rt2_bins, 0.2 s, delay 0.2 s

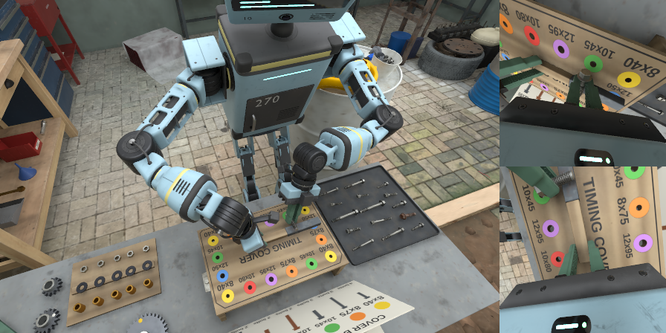R 526 -239 135, 1 38 -92, 100 0 1, 21. L 498 -127 143, 33 -32 -89, 1 94 -34, 11. Base. Camera 806 -358 838, -61 20 -77, 34 94 -2

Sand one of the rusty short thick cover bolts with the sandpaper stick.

0 128 128 128 128 128 128 254 127 132 128 128 128 128 255 128 128 128
